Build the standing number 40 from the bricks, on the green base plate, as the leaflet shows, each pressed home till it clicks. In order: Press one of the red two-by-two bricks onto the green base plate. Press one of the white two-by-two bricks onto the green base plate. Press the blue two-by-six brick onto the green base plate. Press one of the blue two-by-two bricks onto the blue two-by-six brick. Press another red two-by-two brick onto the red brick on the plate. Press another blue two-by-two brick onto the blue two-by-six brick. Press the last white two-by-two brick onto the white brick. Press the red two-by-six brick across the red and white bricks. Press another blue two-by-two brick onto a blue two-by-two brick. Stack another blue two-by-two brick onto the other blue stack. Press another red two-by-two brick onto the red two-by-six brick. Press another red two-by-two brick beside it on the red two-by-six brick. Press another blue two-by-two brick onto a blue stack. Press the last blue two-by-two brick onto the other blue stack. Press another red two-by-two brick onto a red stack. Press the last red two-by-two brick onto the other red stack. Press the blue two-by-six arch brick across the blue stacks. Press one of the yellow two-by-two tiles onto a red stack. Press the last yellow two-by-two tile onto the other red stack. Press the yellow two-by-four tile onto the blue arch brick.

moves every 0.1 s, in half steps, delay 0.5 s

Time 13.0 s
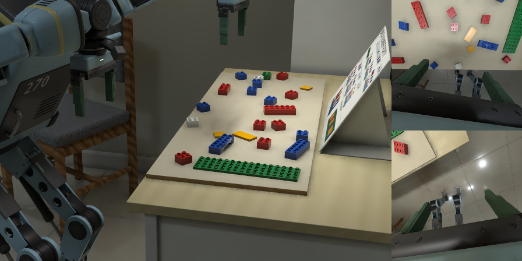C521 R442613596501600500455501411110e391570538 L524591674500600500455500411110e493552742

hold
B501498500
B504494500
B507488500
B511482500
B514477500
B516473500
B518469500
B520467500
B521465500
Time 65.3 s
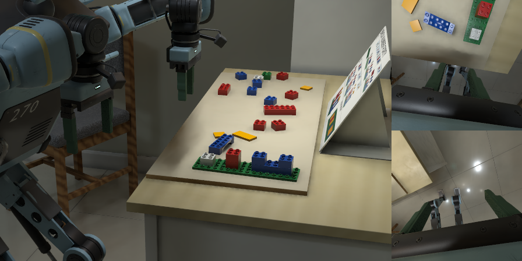C521 R448613545501600501455501411110e398570487 L493615625500600500471500404046e500562702

B513535506
B513536506
B513535506
B513533506
B512530505
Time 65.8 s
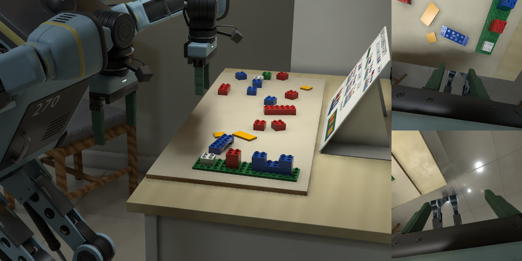C521 R462613558501600500457501410110e412570499 L506615638500600500472500404046e510562716

B510526504
B508522504
B506517503
B504511502
B502505501
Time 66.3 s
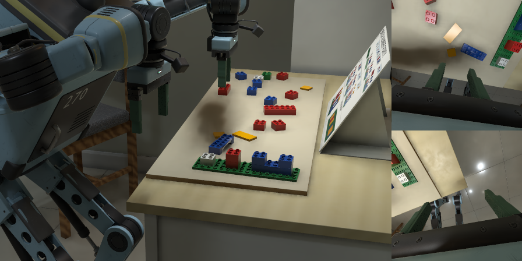C521 R478613573501600500459501409110e429570513 L520616655500600500474500403046e523562732

hold
hold
R491500481500500500460 L503500522500496500500
R483500457500500500460 L511502549500490500500
R470500436500500500460 L519502575500482500500
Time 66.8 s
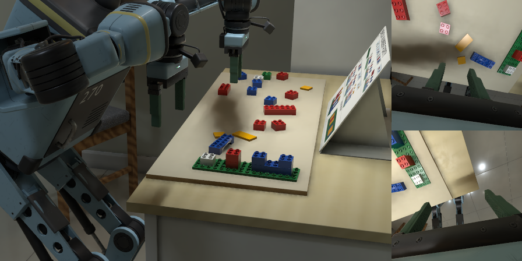C521 R485613580501600500460501408110e437570519 L526616662500600500475500403046e528562739

R459500423500500500460 L522502591500476500500
R450500415500500500472e402518475 L523504601500470500500e450530588
R446500413e396518481 L523504605502468500500e444530586
R440500416 L523506603502466500500e441536580
R434500420 L525508603500464500500
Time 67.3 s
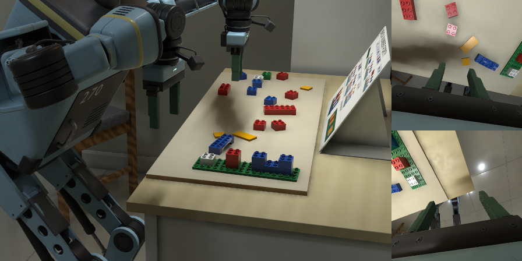C521 R481613571501600501460501408074e428572516 L528616671500600500483500402046e524565749

R429500427 L525508601500464500500
R425500431 L523508597502464500500
R421500435500500502500 L522510595502462500500
R420500439 L522510593502462500500
R424502449 L522510591502464500500
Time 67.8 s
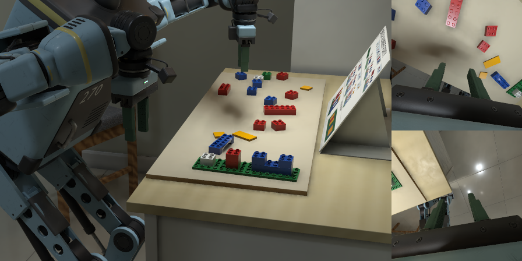C521 R466613548501600501460501408046e400579511 L535617699500600499513499401046e509575771

R429502457 L522512591502464500500
R440500468 L522514591500464500500
R454500477e457518519 L522514591500464500500
R475500488e481514511 L522516591502462500500e463516517
L522518593502462500500
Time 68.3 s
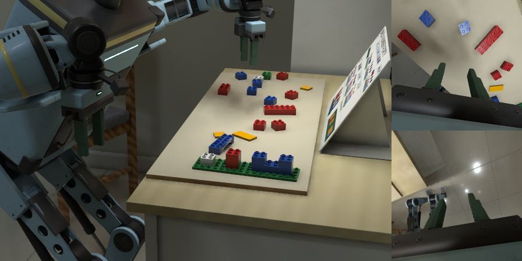C521 R444613531501600501460501408046e373586517 L541620724500600500546500411046e494585783

L522522595502464500500
L523526597502464500500
R500500500 L523530597500464500500
L522536595500466500500
L522544591502468500500
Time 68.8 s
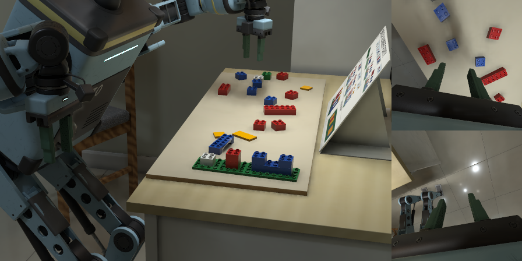C521 R434613526500600500460500408046e363590521 L547624749500600500574500433046e484591788

L522550583502472498500e494506500
L516554563502478498500e498508500
L511552543502482498500e498504500
L506544524502488500500e498500500
L503534512500492500500e498500500
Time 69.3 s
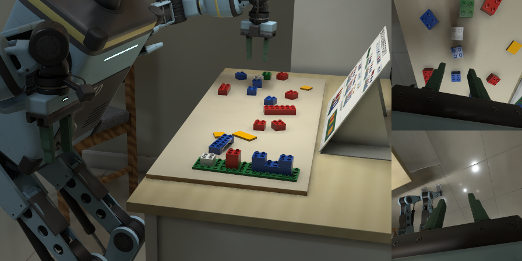C521 R434613526500600500460500408046e363590521 L553633775499600499592500460046e479592789

L502520502e498502500
L502506500e500506498
Le500502500
hold
hold
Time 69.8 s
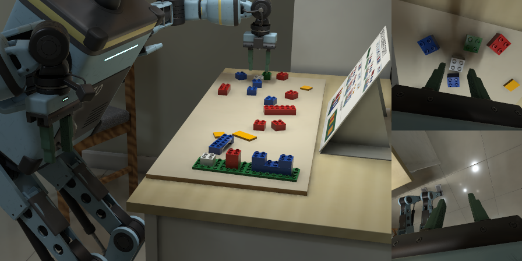C521 R434613526500600500460500408046e363590521 L556645786500600500597500475046e479593789

L498518498
L496536498498502500500
L498534498
L500522500
hold
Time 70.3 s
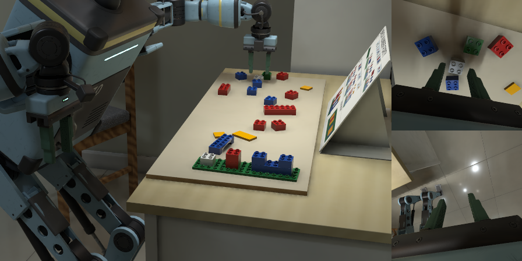C521 R434613526500600500460500408046e363590521 L556646786500600500597500475046e479593789

L500502500
hold
L500500500500500500460
L500500500500500500460
L500500500500500500460
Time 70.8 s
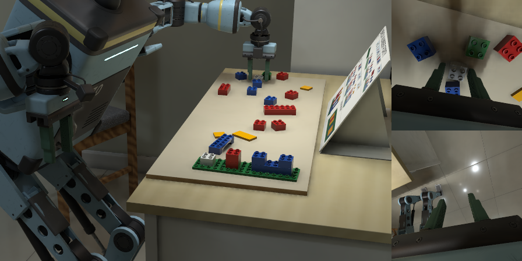C521 R434613526500600500460500408046e363590521 L556653785500600499597500474046e479593789

hold
hold
hold
L500476498
L497452490500502500500
L489442463500510500500
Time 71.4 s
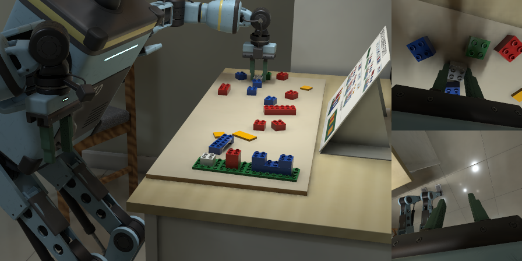C521 R434613526500600500460500408046e363589521 L556653785500600499597500474030e479593789

L481444429500516502500
L476456407500520502500e496504500
L473468398500522500500e500504500
L473478394498524500500e508502497
L471482392498524502500e518496495
L471486392498526502500e526492492
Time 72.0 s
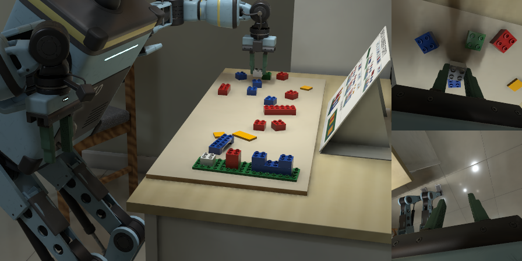C521 R434613526500600500460500408046e363589521 L554643780500600499595500469030e477592790

L471488392500528500500e531488490
L470490390500528500500
L471492392498530500500
L471494392498530502500
L473496392498530502500
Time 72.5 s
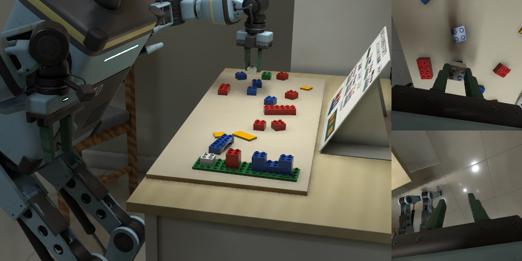C521 R434613526500600500460500408046e363590521 L546635752500600500587500450030e480592789

L470496390498532500500
L470496390498532500500
Re500500498 L471498392500532500500e576466445
L473498392500532500500e578462435
L471498392498532500500e575464425
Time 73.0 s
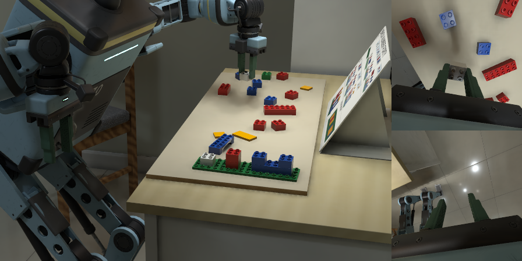C521 R434613526500600500460500408046e363590521 L538633723500600500570500428030e494587783

L469500392498532500500
L471500394500532500500
L473502394500532500500
L473504392498532500500e555476394
L471504392498530500500
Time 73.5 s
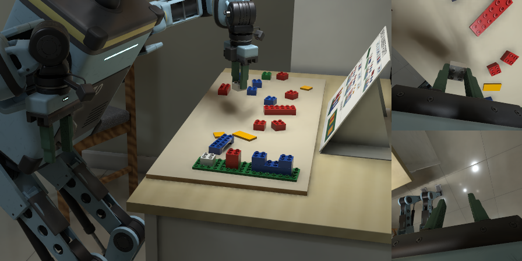C521 R434613526500600500460500408046e364590521 L530632694500600500545500411030e514578767

L471504394500530500500
L471504394500528500500
L471506392498528500500e520494382
L471508392498528500500e510494383
Re496496500 L471510394498526500500
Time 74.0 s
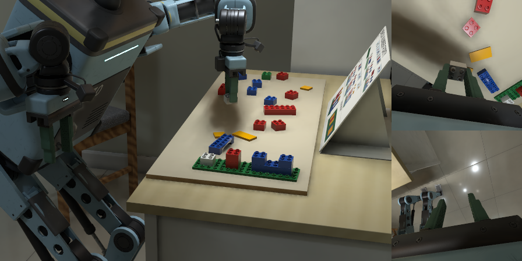C521 R434613526500600500460500408046e364590521 L522633665500600500516500401030e531572738

L473510396498522498500
L473510398498520498500
L474516406500520500500
L478516419500516500500
L484520437498510500500
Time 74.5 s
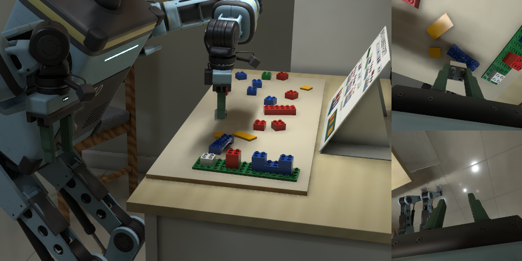C521 R434613526500600500460500408046e364590521 L514635636500600501490501401030e536571706

L492522464498506500500
L499522486
L502514498
L500506500
hold
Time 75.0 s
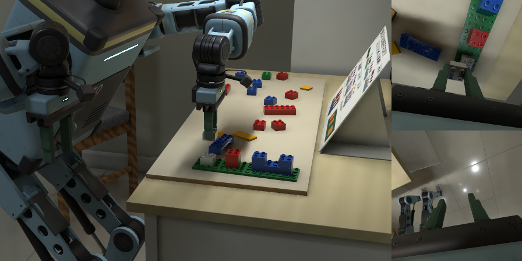C521 R434613526500600500460500408046e363590521 L506638611500600501473501404030e532575681

hold
L500506502
L502514502502502500500
L502516502
L500514500
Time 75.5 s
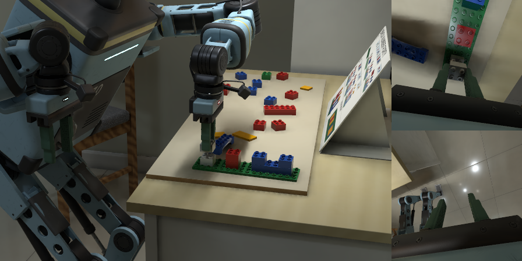C521 R434613526500600500460500408046e363590521 L506642607500600500471500404030e531577680

L500510500
L500508500
L504506500
L506508500
L504514500
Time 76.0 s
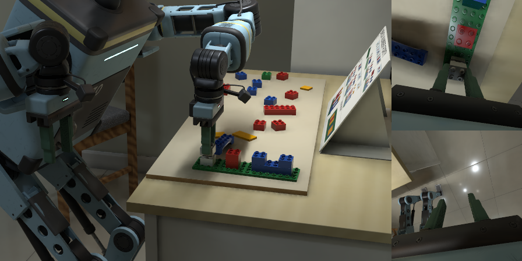C521 R434613526500600500460500408046e363590521 L506645608500600501470501405030e531578679

L502518500
L500522500
L500522500
hold
hold
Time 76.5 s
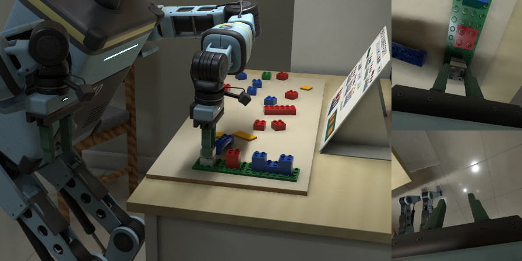C521 R434613526500600500460500408046e363590521 L506646608499600501470501405030e531579679

L500528502
L500532502
hold
L500532500
hold
hold
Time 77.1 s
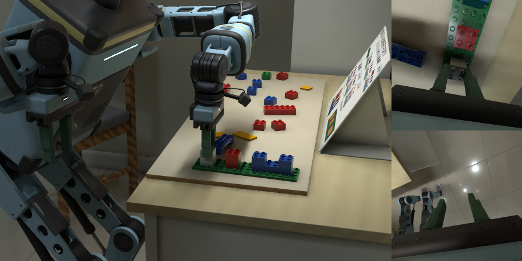C521 R434613526500600500460500408046e363590521 L506647608499600500470500405030e532580679

L500516500
L500502500500500500516
L500500500
L500498500
hold
L500494500
L500476502
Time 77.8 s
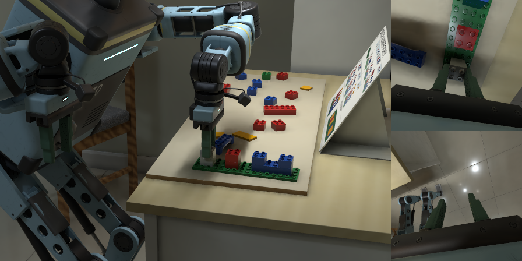C521 R434613526500600500460500408046e363590521 L506647608500600500470500405036e532580679

L505458508
L521454537500498500500e511468539
L539462566500494500500e517470573
L550474585500492500500
L554486591500492500500
